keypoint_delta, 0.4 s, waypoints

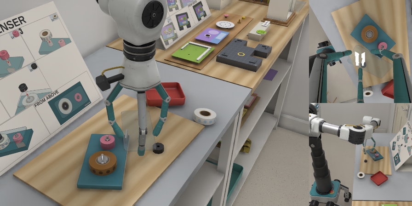R -24 507 611, -1 100 0, -13 -1 99, 71, tips 0 -38 199, 38 21 199, -38 21 199. Camera 592, 1 56 83, 100 -2 0

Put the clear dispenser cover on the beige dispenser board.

R551543514508499514499500483t500509499i484494498m516493498
